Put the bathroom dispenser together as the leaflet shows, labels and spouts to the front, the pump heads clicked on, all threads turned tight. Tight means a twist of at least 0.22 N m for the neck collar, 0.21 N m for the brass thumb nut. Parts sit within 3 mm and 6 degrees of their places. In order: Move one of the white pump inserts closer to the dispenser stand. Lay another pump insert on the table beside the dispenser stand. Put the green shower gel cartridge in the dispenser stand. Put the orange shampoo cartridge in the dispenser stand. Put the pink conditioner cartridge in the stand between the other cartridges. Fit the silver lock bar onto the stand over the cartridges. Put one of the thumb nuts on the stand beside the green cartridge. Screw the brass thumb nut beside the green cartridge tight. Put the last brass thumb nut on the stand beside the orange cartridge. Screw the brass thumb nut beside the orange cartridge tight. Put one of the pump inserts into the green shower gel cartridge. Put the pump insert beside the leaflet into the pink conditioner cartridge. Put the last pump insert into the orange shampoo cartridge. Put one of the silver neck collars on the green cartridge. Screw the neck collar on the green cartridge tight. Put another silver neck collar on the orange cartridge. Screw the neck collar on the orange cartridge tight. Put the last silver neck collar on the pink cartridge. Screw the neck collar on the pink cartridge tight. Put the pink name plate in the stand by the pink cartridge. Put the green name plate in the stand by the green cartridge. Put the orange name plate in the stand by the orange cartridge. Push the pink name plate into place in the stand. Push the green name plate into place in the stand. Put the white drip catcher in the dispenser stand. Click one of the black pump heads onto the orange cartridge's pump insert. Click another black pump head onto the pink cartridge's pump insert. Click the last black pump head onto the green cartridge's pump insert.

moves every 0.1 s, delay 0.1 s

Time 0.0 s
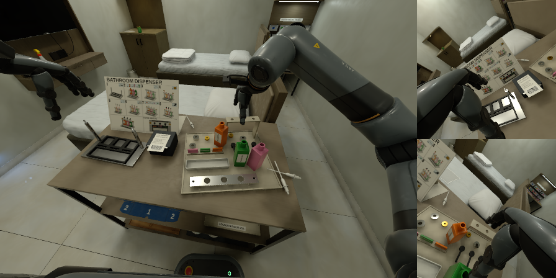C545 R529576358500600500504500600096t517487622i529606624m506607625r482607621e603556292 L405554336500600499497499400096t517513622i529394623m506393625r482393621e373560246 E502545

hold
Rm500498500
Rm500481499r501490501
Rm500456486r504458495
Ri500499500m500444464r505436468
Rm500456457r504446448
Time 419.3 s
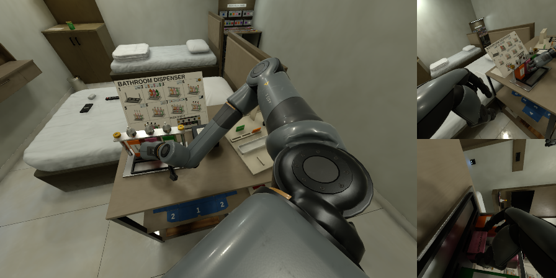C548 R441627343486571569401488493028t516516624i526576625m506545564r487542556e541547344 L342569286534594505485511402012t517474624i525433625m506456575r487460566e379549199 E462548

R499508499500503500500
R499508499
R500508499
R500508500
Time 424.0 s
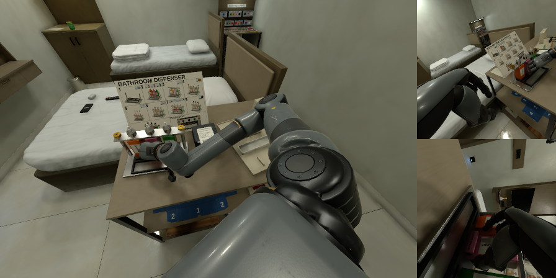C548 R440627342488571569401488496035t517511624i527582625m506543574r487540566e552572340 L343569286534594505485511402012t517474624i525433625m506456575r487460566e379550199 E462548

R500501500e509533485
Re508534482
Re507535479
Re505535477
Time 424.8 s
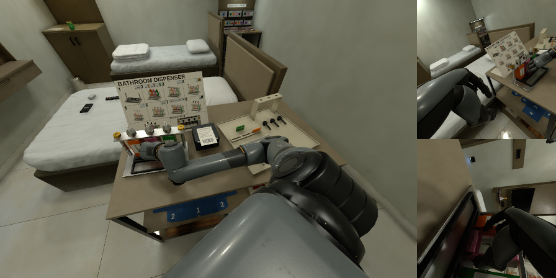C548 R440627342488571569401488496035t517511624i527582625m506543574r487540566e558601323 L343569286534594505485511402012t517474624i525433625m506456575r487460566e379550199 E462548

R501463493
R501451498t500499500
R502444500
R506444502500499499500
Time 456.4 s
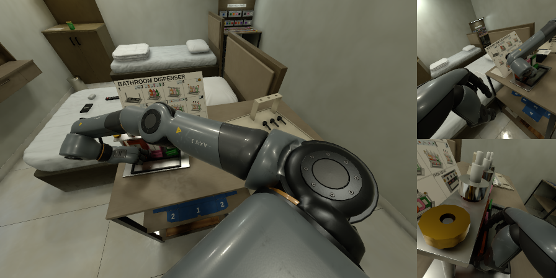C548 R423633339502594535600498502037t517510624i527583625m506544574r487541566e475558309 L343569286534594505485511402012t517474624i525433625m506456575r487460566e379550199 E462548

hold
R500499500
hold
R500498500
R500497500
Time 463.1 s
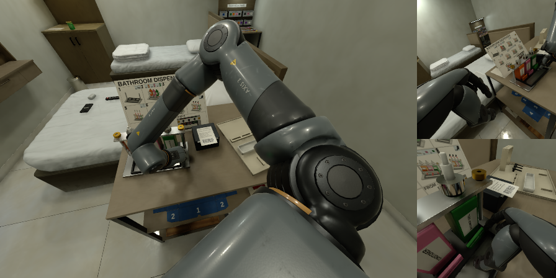C548 R459633341462585536586517548037t517510624i527583625m506544575r487541566e509528335 L343569286534594505485511402012t517474624i525433625m506456575r487460566e379550199 E462548

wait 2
R501500501i500498500
R502500501
R503499500i500498499
R504498500
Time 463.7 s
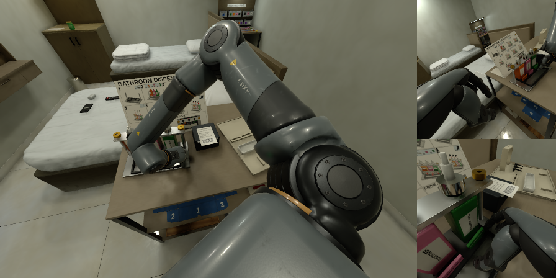C548 R460634341462585536586517548037t517510624i527583625m506544575r487541566e509528335 L343569286534594505485511402012t517474624i525433625m506456575r487460566e379550199 E462548

R505497501i500501500
hold
hold
hold
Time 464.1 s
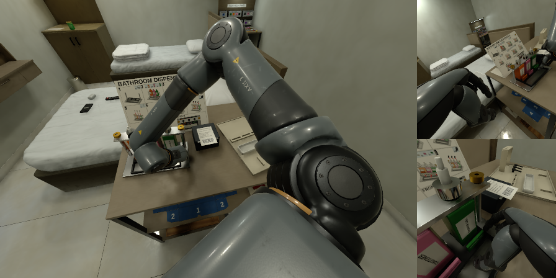C548 R461633341462585536586517549037t517510624i527583625m506544575r487541566e511527335 L342569286534594505485511402012t517474624i525433625m506456575r487460566e379550199 E462548

R502496498
R504491497
R504489496
R503490496
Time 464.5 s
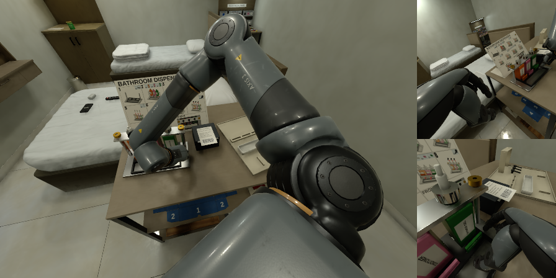C548 R462630340462585536586517549037t517510624i527583625m506544575r487541566e512525335 L343569286534594505485511402012t517474624i525433625m506456575r487460566e379550199 E462548

R502494498
hold
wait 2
Rt500498500i500503500m500500504
Rt500491501i501511501m500504522
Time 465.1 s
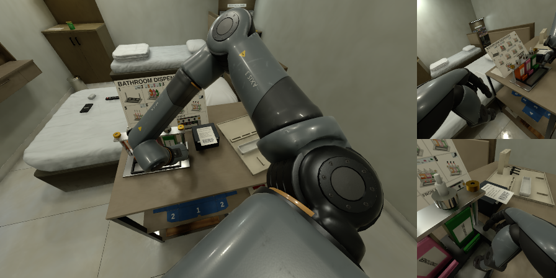C548 R463628339462585536586517548037t517510624i527583625m506544575r487541566e513523335 L343569286534594505485511402012t517474624i525433625m506456575r487460566e379550199 E462548

Rt500483500i501515500m500525542
Rt500480498i502519498m500549544
Ri501513497m500558528
Ri501508498m500538509
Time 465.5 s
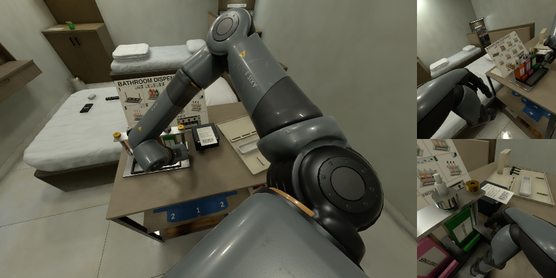C548 R463628339462585536586517548070t516494624i528598625m506564615r487541566e513523335 L343569286534594505485511402012t517474624i525433625m506456575r487460566e379550199 E462548

Rm500522500
R500500500
Rt508498500i500497501r500499497
Ri499493502m500507498
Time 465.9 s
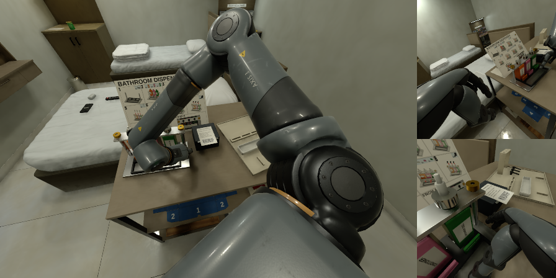C548 R463628340462585536586517548096t516488622i529606623m506606624r487541566e513523335 L343569286534594505485511402012t517474624i525433625m506456575r487460566e379550199 E462548

Rt508499500i499493502m500507498
Rt508499500i499493502m500507498r500499497
Rt508499500i499493502m500507498
Rt508500500i499493502m500507498r500499498
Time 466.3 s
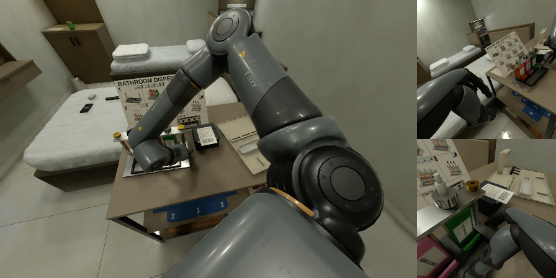C548 R463628340462585536586517548096t526486622i528599625m506613622r487539563e513523335 L343569286534594505485511402012t517474624i525433625m506456575r487460566e379550199 E462548

Rt508500499i499493501m500507497r500499498
Rt508499499i499493501m500506498r500499498
Rt508500499i499493501m500505499
Rt508500499i499493501
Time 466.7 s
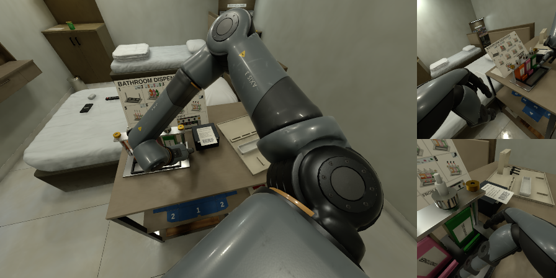C548 R463628340462585536586517548096t536485621i527590627m506621620r487538560e513523335 L343569286534594505485511402012t517474624i525433625m506456575r487460566e379550199 E462548

Rt508500498i499493500m500503499
Rt508500498i499493500m500503499
Rt508500498i499493500m500503499
R501499499t508501499i499493500
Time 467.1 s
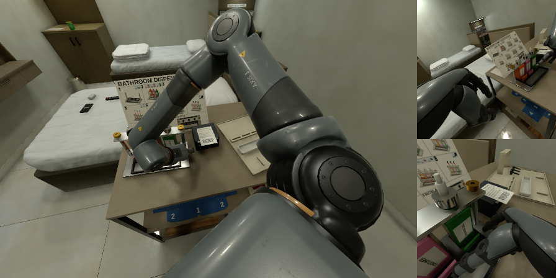C548 R463628340462585536586517548096t546485619i527581628m506626619r487538560e513523335 L343569286534594505485511402012t517474624i525433625m506456575r487460566e379550199 E462548

R508494497499499499500t508500498i499493499m500502499
R517489495t507500498i499493500m500502500
R532492493497498497500t507500497i499493499
R544497492496496494500t506500498i499493499m500502500
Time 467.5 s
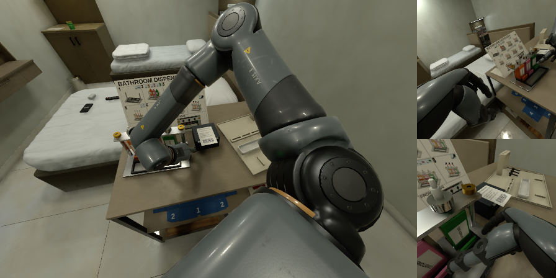C548 R467626338463586535585517549096t555486617i526573627m506629618r487538560e517521335 L343569286534594505485511402012t517474624i525433625m506456575r487460566e379550199 E462548

R551499493495495492500i499493499m500503499e534488501
R554499494494495492500i499493499e539488498
R555499496494496492500i499493499m500503499e551498500
R556498499495496491500t501500500i499493498e566510500
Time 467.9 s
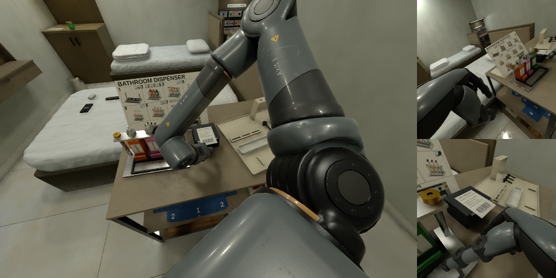C548 R488625335470592526583512554095t561486615i525564627m506632617r487538560e532516336 L342569286534594505485511402012t517474624i525433625m506456575r487460566e379550199 E462548

R556498503495495491500i499493498e579518493
R555499507495495492500i499493498e586523481
R554499510495496492500i499493498e587527466
R552500513495496492500i499493497e581529453
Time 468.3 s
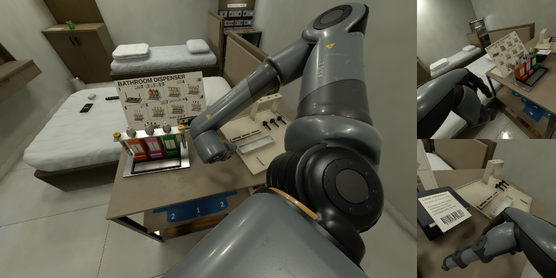C548 R513624335480597516580507560092t562486614i524555624m506634617r487538560e567523332 L343569286534594505485511402012t517474624i525433625m506456575r487460566e379550199 E462548

R552502517495496492500i499493497
R553503521495496492500i499493497
R551506524495496492500i500494497
R548508526495496491500
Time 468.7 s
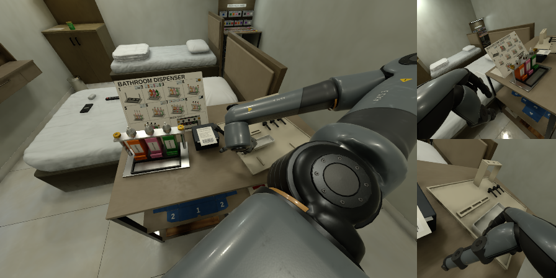C548 R536625342490599507576503564088t562486614i524547621m506634617r487538560e597534309 L342569286534594505485511402012t517474624i525433625m506456575r487460566e378550199 E462548

R545509527495495492500
R541509526495496493500i500498499
R533507520497497494500i500498499
R522504514498498496500
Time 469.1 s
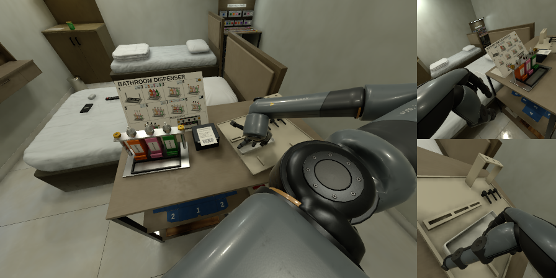C548 R556629354502600498572500569086t562486614i523543619m506634617r487538560e603534298 L343569286534594505485511402012t517474624i525433625m506456575r487460566e379550199 E462548

R511502508499499498500i500499499
hold
hold
Ri500499499
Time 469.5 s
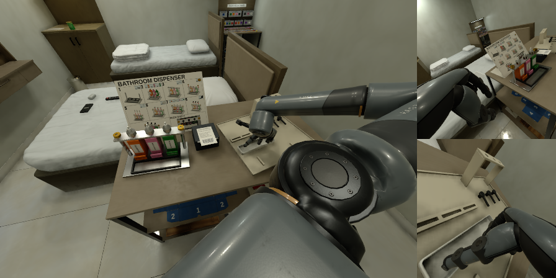C548 R563631358506600496571499571085t562486614i523541618m506634617r487538560e602534297 L342569286534594505485511402012t517474624i525433625m506456575r487460566e379550199 E462548

hold
hold
Ri500499499
hold
hold
Ri500499499
hold
hold
Ri500499499
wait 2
Ri500500499
hold
Ri500499499
Ri500499498
hold
Ri500499498
Ri500499498
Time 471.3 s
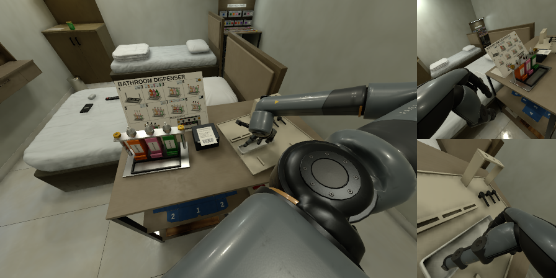C548 R562631357506600496571499571082t562486614i523536611m506634617r487538560e602534297 L342569286534594505485511402012t517474624i525433625m506456575r487460566e379550199 E462548

Ri500498498
Ri500498498
Ri500498498
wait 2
Ri500500499
Ri500500499
Ri500500499
Ri500499498
hold
Ri500499498
Ri500499498
hold
Ri500499498
hold
Ri500499498
hold
Ri500500498
Ri500500498
hold
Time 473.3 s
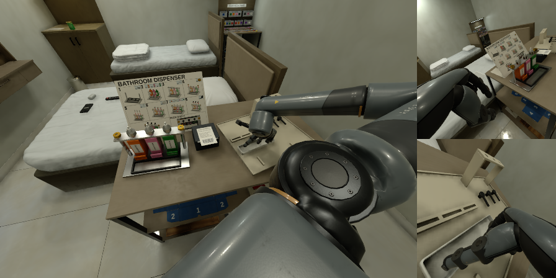C548 R562631357506600496571499571080t562486614i523531601m506634617r487538560e602534297 L342569286534594505485511402012t517474624i525433625m506456575r487460566e379550199 E462548

Ri500499498
Ri500499498
Ri500499498
Ri500500498
Ri500500498
R500507500i500500498
R500517500i500500498
R500520500i500500498
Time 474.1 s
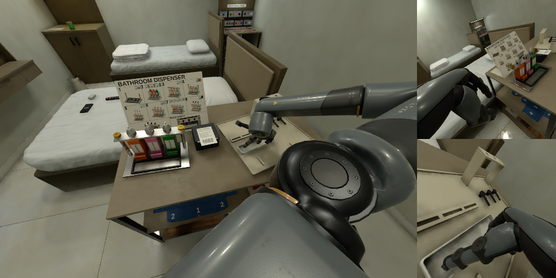C548 R562633358506600496571499571079t562486614i523531597m506634617r487538560e602533298 L342569286534594505485511402012t517474624i525433625m506456575r487460566e379550199 E462548

R501517500i500500498
R500511500i500499498
Ri500499498
Ri500500498
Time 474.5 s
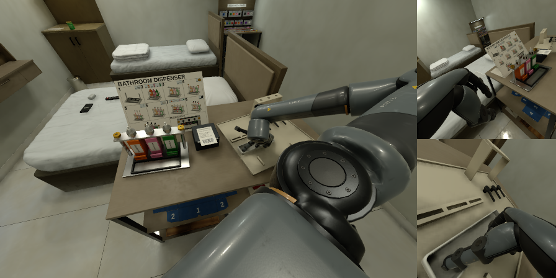C548 R563639357506600496571499571079t562486614i523530594m506634617r487538560e599533305 L342569286534594505485511402012t517474624i525433625m506456575r487460566e379550199 E462548

Rt500501500i500500498
R500500500500499500500t499498499i500500498m500504497
Rt500488495i500500498m500507496
Rt502491495i500500498m500507495
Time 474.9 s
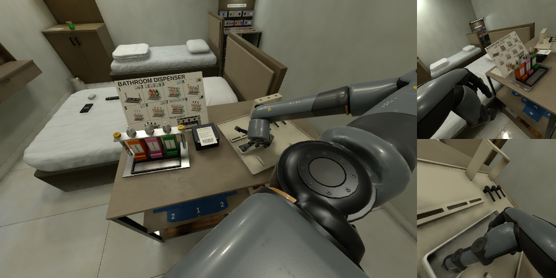C548 R563639357505600496570499571080t562486614i523530592m506636616r487538560e599533304 L342569286534594505485511402012t517474624i525433625m506456575r487460566e379550199 E462548

Ri500500498m500506495
Rt501493496i500500498m500506495
Rt500493496i500500498m500506495
Ri500500498m500506495
